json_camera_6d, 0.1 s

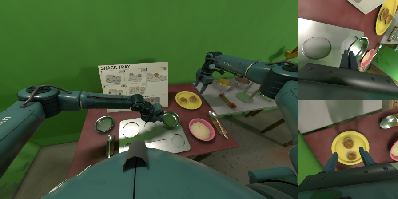R 335 -76 675, -1 68 73, 14 72 -68, 66. L 70 112 567, 58 47 66, 79 -51 -33, 4. Base. Camera 549, 0 -69 -72
{"right": {"position": [0.335, -0.076, 0.675], "rotation": [0.990, -0.098, 0.103, 0.142, 0.723, -0.676], "gripper": 0.066}, "left": {"position": [0.070, 0.112, 0.567], "rotation": [-0.188, -0.717, 0.672, 0.792, -0.515, -0.328], "gripper": 0.004}, "base": [0.000, 0.000, 0.000]}

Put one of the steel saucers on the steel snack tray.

{"right": {"position": [0.335, -0.076, 0.675], "rotation": [0.990, -0.098, 0.102, 0.141, 0.723, -0.676], "gripper": 0.066}, "left": {"position": [0.069, 0.121, 0.573], "rotation": [-0.188, -0.717, 0.671, 0.795, -0.513, -0.325], "gripper": 0.000}, "base": [0.000, 0.000, 0.000]}
